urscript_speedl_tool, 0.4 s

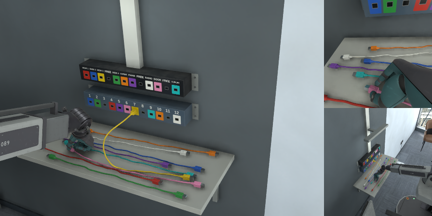R -395 802 1256, -66 74 11, 57 39 73, 2, tips 15 32 122, 16 62 122, 6 36 86, -9 31 79, -18 32 71. Base. Camera 820, -2 46 89, 100 5 0

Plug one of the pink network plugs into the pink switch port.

speedl(in_tool([0.000, 0.000, 0.000, -0.01, 0.00, -0.01]), a=5)
rq_move(246)
set_thumb([0.000, 0.000, 0.000])
set_index([-0.001, 0.004, -0.001])
set_middle([0.000, 0.000, 0.000])
set_ring([0.000, 0.000, 0.000])
set_little([0.000, 0.000, 0.000])
set_base([0.000, 0.000, 0.000])
